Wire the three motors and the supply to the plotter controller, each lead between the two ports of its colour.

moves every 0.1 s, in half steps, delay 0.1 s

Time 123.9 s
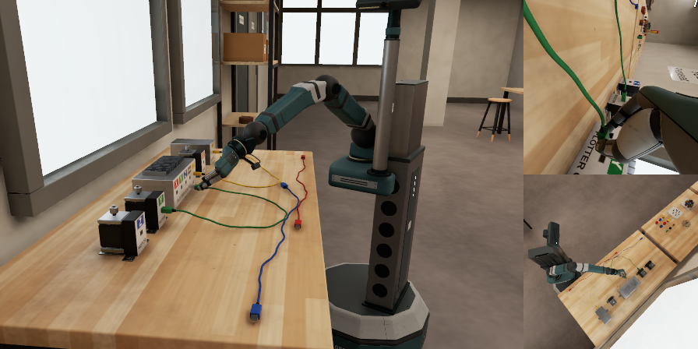C517 R455596540422562502495497400004t515534624i516562626m507545564e558531623

R480500502501502499500
hold
hold
hold
hold
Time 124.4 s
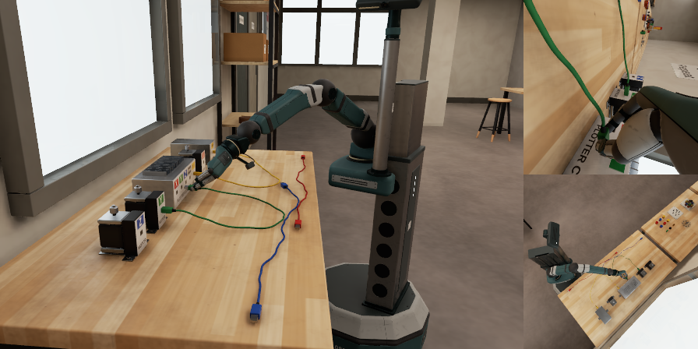C517 R452596540423563504493498400004t515534624i516562626m507545564e555535622

R494500500
R489500499
R489502499
R493502501
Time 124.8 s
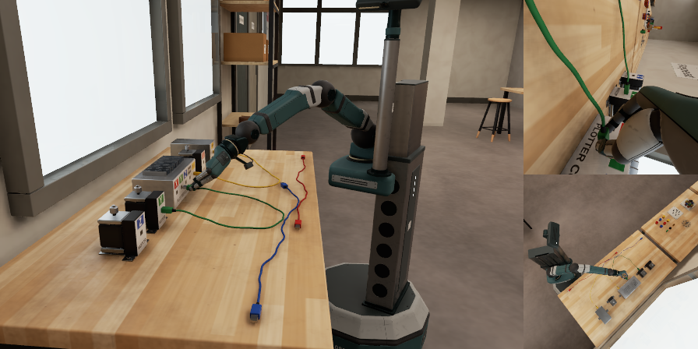C517 R450596540423563504493498400004t515534624i516562626m507545564e555536622

R493498501500500500500
R493498501500500503500
R494500503499496511500
R496502504500492521500
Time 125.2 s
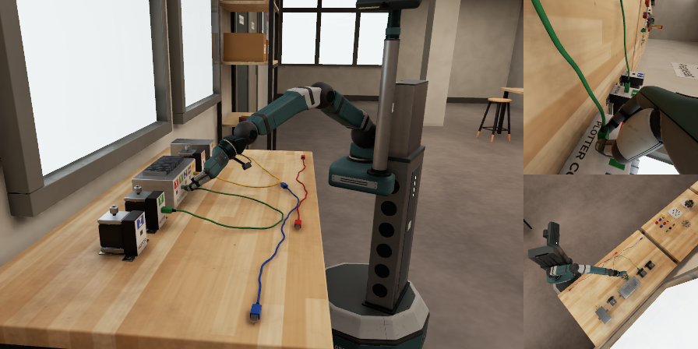C517 R449596540422562504493498400004t516535624i516562626m507545564e554537622

R496502504500492527500
R496504504500492527500t500507498i501492498
R494502503501496518500t499508498i501491497m500500499
R496500501t499510497i501489496
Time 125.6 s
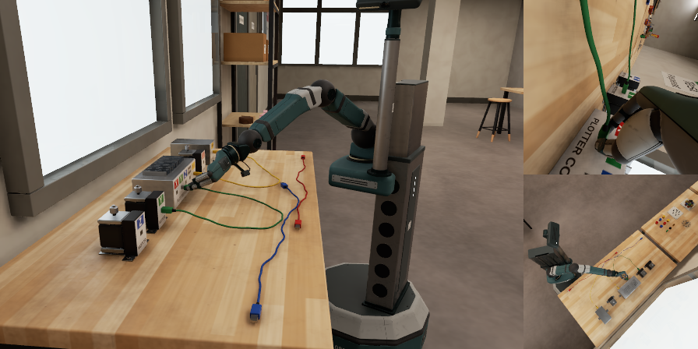C517 R448596540412548500499498400004t517535624i516562626m507545564e555535622

Rt499511496i501488496
R497500500500500500500t500513496i502488496m500501499
Rt500515495i503485495
R494498500t500520493i503481493
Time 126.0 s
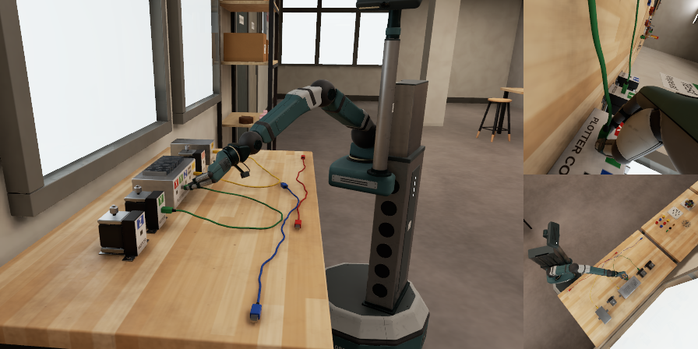C517 R448596540411546500500498400003t517535624i516561625m507545563e555535622

Rt500520492i503480492
R489500502
R484500503500502500500
R481500503
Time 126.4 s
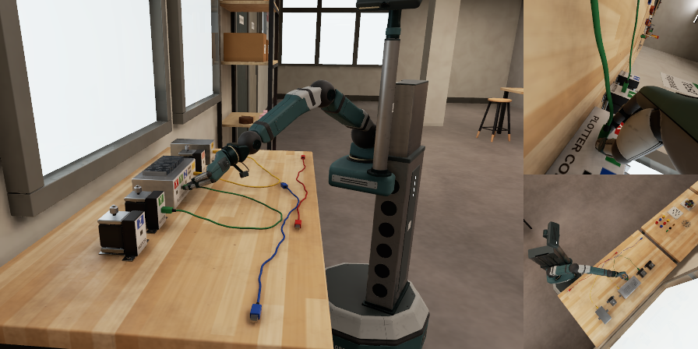C517 R447596541411546500499498400003t516536623i515561625m507545563e554536622

R478500506500502500500
R474500507
R473500509499502501500
R480498508499502501500
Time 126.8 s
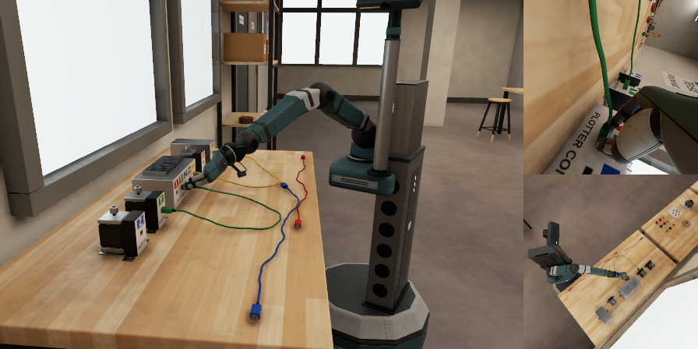C517 R445596541411546501498499400002t517536623i515562625m507545563e553537622

hold
hold
R491500502
R499498501500500500500
R503498500
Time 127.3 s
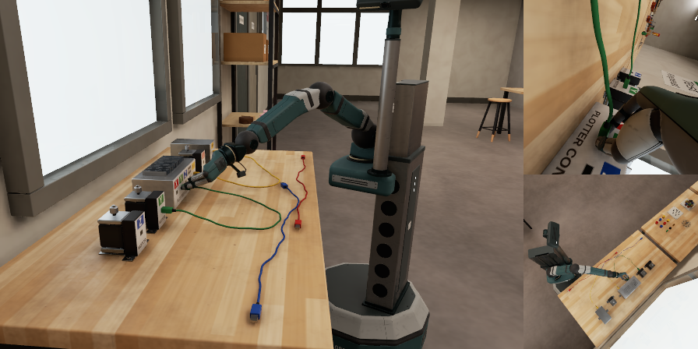C517 R445596541411546501498498400002t518537623i515563625m507545563e553537622

R506498500500500500500
R506498500t500518494i504478492
hold
R503498500500500500500
hold
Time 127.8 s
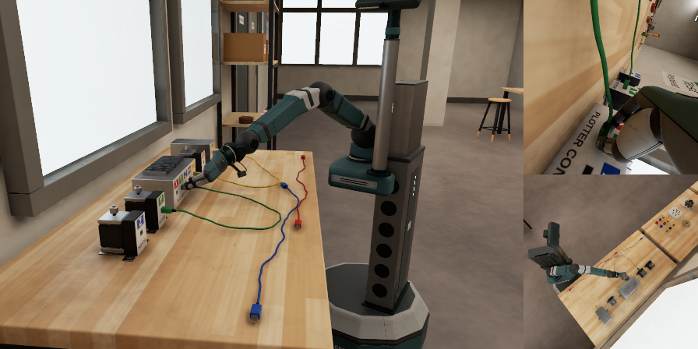C517 R445596541411546501498499400002t517537623i515563625m507545563e554537622

R504498499t500513495i502483494
Rt500505498i501494498
Rt500499500i500501500
R503498500t500497500i500504500
Rt500496500i500505500
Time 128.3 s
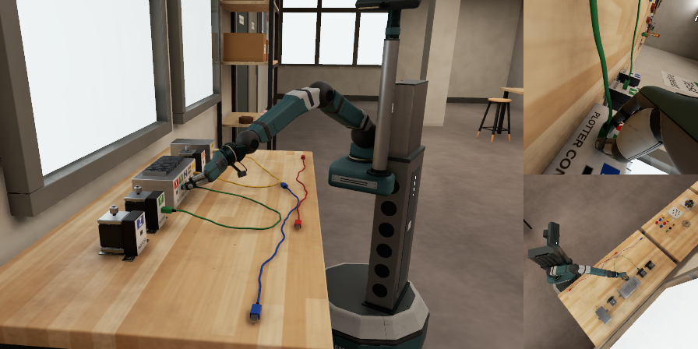C517 R445596541411546501499499400004t517536624i515564625m507545563e554537622

Rt499491500i500506500m500498503
Ri500502500m500498507
Rt499494500m500498508
R501494501m499499507
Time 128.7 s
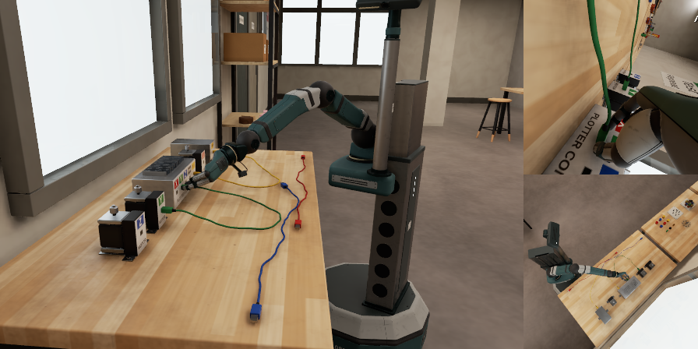C517 R446596541411546500499499400014t516528624i515570625m507544566e554536622

R506472500m499500505
R514448501499500499500t499499501m500500502
R529440508492504488500m500501502
R542448519485510478500
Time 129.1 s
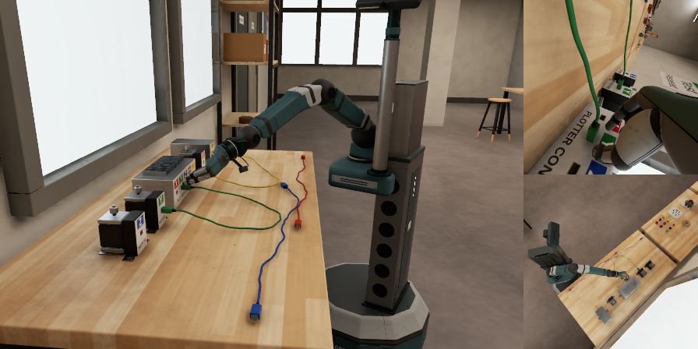C517 R447592541411546500499498400015t516526624i515569625m506543573e556533623

R551470529479516468500
R555490537474520462500
R555498539471524459500
R556500541472526458500
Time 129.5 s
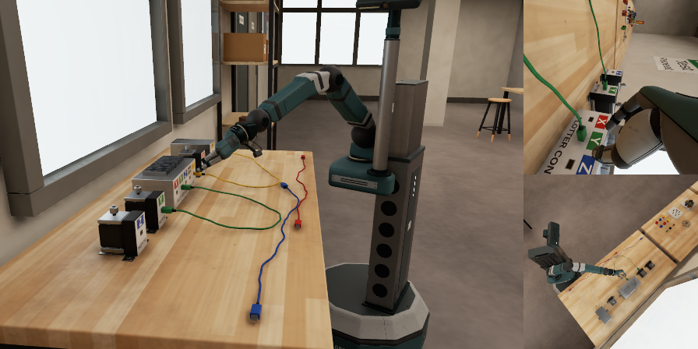C517 R458584547423564500487484402016t515525625i515569625m506543574e563522629

R556500541472526458500
R555500539474528459500
R556502541474530459500
R556502541474530459500
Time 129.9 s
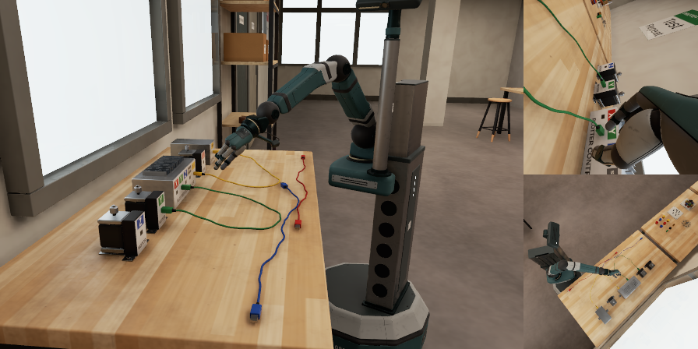C517 R471585555446584497461472412016t515525625i515569625m506543574e570513636

R556502541475532461500
R555504539475532461500
R556504541476534462500
R555504542476536462500
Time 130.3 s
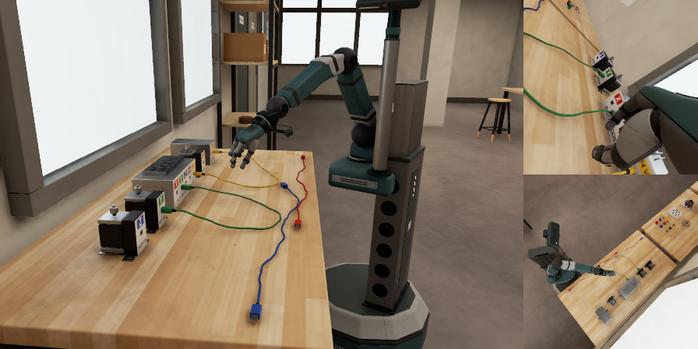C517 R484586564471595489434472430016t515525625i515569625m506543574e578507643

R556504544476536462500
R557506542478536464500
R556506541479536465500
R552508539480536466500
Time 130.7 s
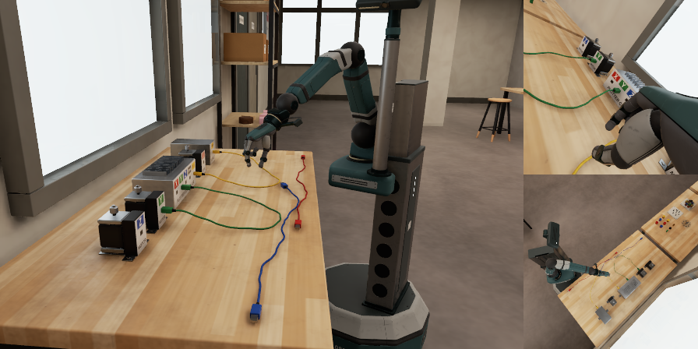C517 R496587571491597478414481452016t515525625i515569625m506543574e586502650

R545520535484532471500
R536534527488524478500
R519542512495512488500
R506540503499504496500
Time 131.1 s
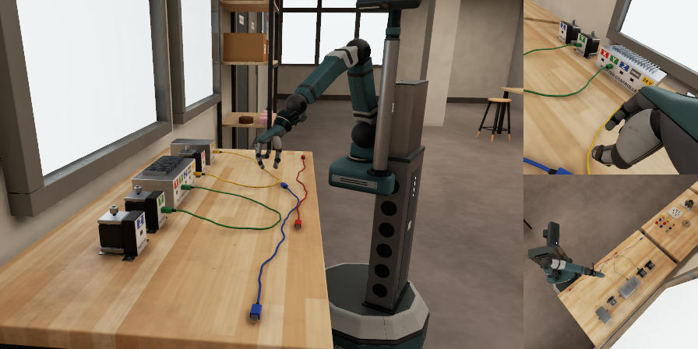C517 R508591579506593463402498478016t515525625i515569625m506543574e592499655

R500526500
hold
hold
hold
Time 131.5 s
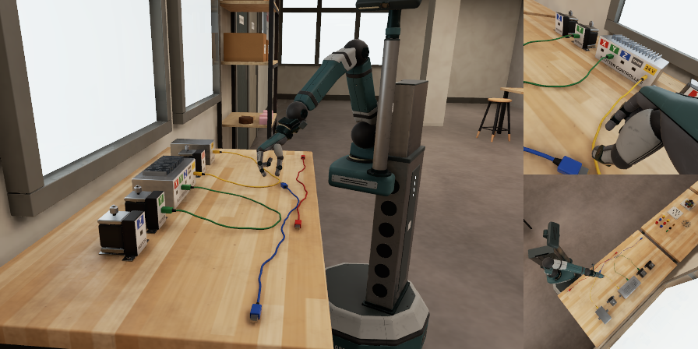C517 R509597580507592463402500480016t515525625i515569625m506543574e590500653

R522510491500494500500t500502500
R543518482500490500500t500506499i500496499m500500499
R551522478500490500500t500502500i500497500m500500501
R546524480500490500500t500504499i500496499m500500499
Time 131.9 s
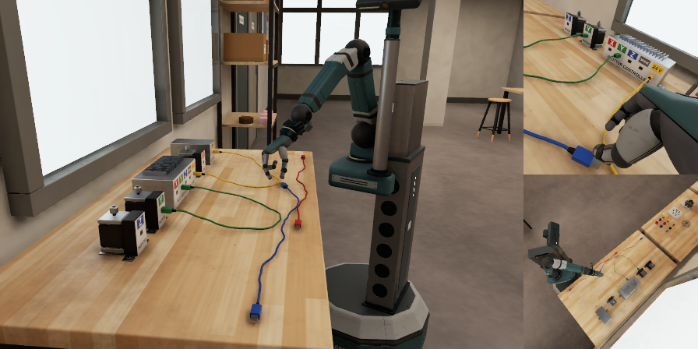C517 R515599577509593463403500476012t515528624i515567625m506543574e591500653

R532526487t500499500i500501500m500500501
R513526494t500504500i500496500
R503516497i500498501
R501506499500500500500t500504500
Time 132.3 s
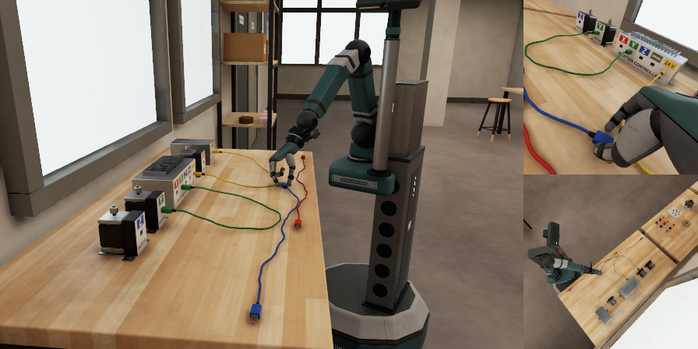C517 R520605575510593464404500472009t515530624i516565625m506543574e591500651

Rt500505500i500496500
Ri500494500
Rt499505500
Rt500503499i500496499m500500499
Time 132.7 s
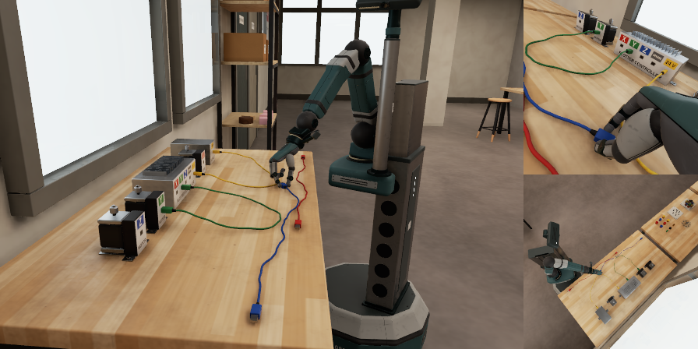C517 R520605575510593464404500472005t515533625i515562626m506543574e590500651

Rt500504498m500500497
R500502500501498501500
R500500500508490503500m500500497
R500500497515482505500m500500497
R500498494525470510500
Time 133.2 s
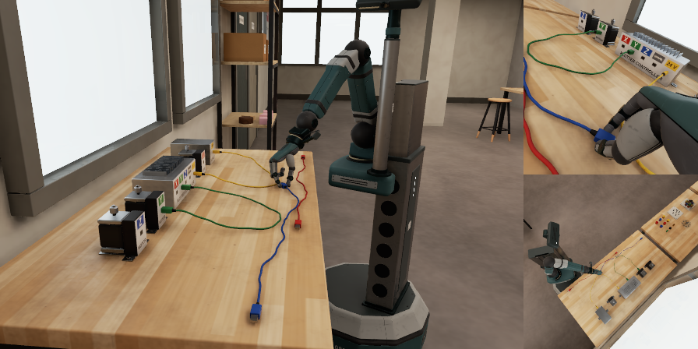C517 R520605575510593465404499471004t515533624i515562626m506544572e590501651

R502498493530458516500
R502500493530452518500
R502500493529452520500
R505500493527452521500
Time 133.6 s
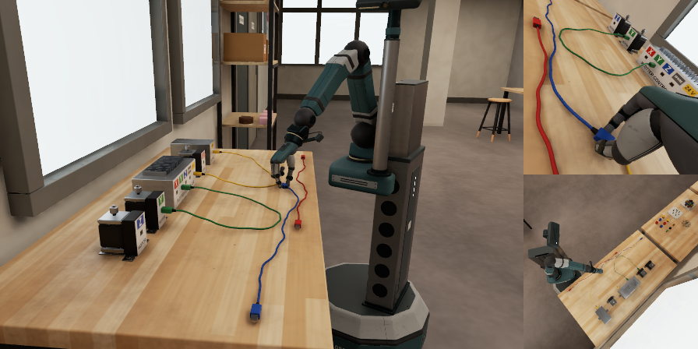C517 R520605575507599489417499444004t515533624i515562626m506544570e589501649

R506500495524452524500
R507500496521452527500
R507502496520452528500
R509502498517452531500
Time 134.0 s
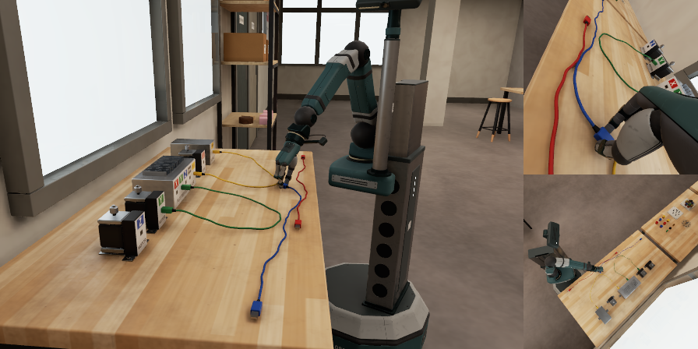C517 R520605574489599507443499418004t515533624i515562626m506544570e589501648

R509504498515454535500
R508504500512456537500
R508504500509458540500
R510506502508460544500
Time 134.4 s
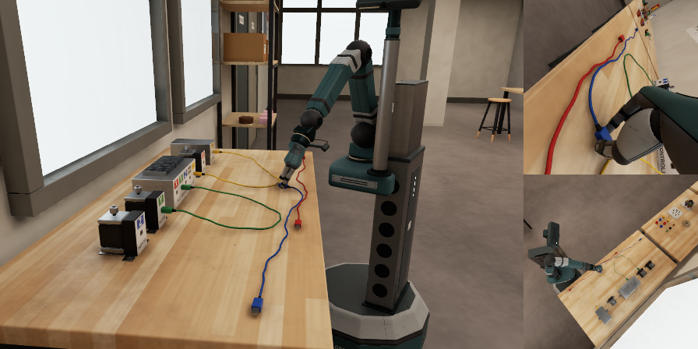C517 R521605574461592510474499403005t516533624i515562626m506544570e591501649

R510508502506462546500
R508508503503466548500
R508510503499472550500
R506508503497480541500
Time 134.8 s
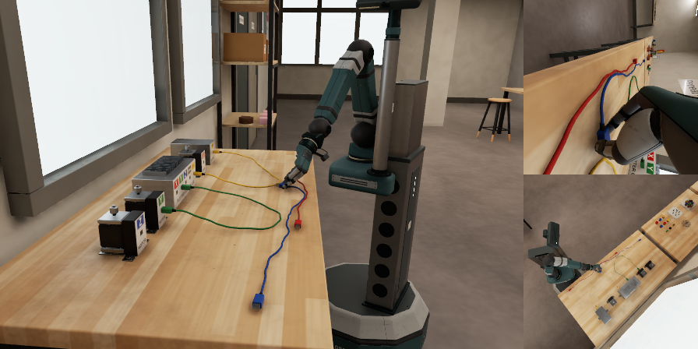C517 R521605574431573498503500400005t516533624i515562626m506544570e593500649

R503506503497486530500
R501504501499492517500
hold
hold
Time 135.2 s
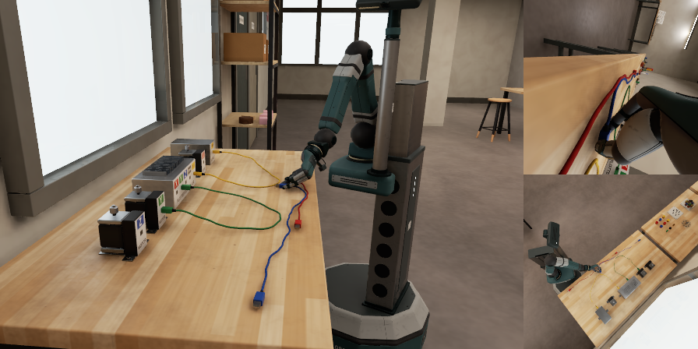C517 R521606574417554489514500401005t515533624i515562626m506544570e591501647

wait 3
R501502499
hold
hold
R500472500t500505499i501494498m500500498
R496444498500500500500t500508498i502490497m500500497
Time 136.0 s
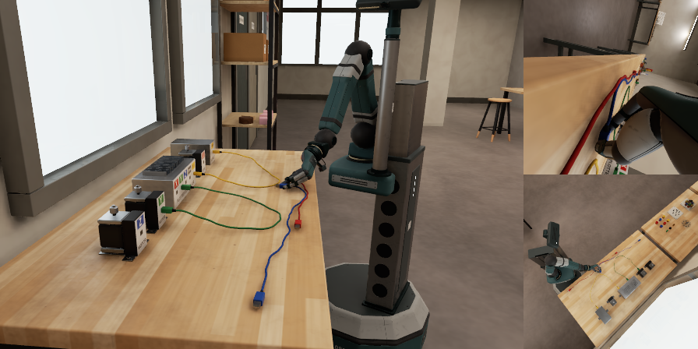C517 R522606574417554488514500401005t515533624i515562626m506544570e591501647

R475438487500502503500
R447452475501504501500t500506499i501494498m500500497
R423474462503504503500
R411492456504504504500m500501498
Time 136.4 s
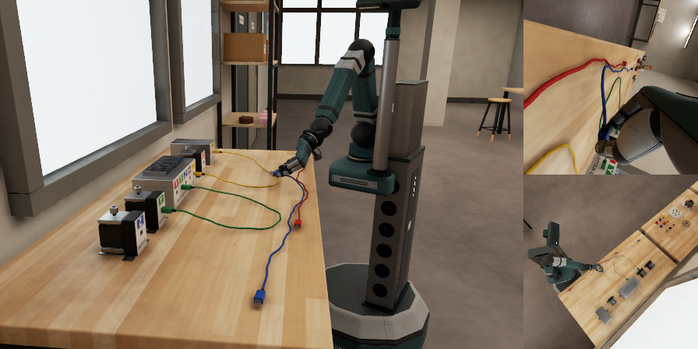C517 R514594570416554490512501401004t515533624i516561625m507544566e594500651

R407500455504504504500t501508498i501493498m500501498
R404502454504504504500t501510497i501492497
R407500455503504506500t501511497i501490497
R407502455503504506500t502512496i502489496m500500499
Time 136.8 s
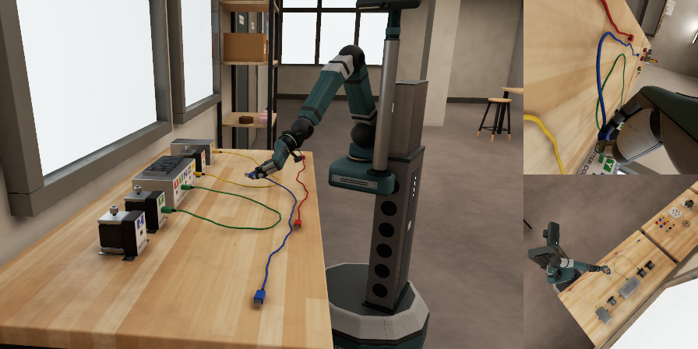C517 R493594561414551495509505401005t515533624i516561625m507545564e583505642

R409502456504502504500t502514495i502488496
R410502457504502504500
R419504468503504503500t502513496
R429508481500504503500
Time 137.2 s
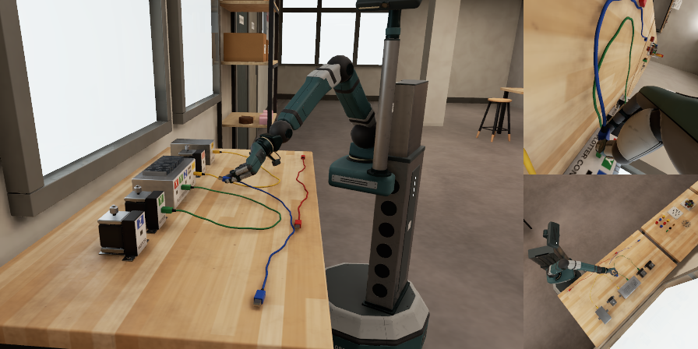C517 R474594552413549498506508401004t515534624i516561625m507545563e571514633

R442510493500504503500
R455510501500504500500
R476506503t502511497i501490497
R493502501t502507498i500494498
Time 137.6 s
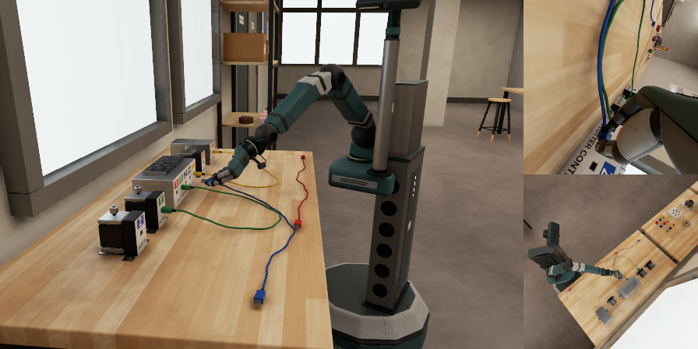C517 R462596551413549502503509400004t515534624i516560625m507545563e564522629

R500498500499500501500t502506499i500496499
Rm500500501
hold
Rt501506498
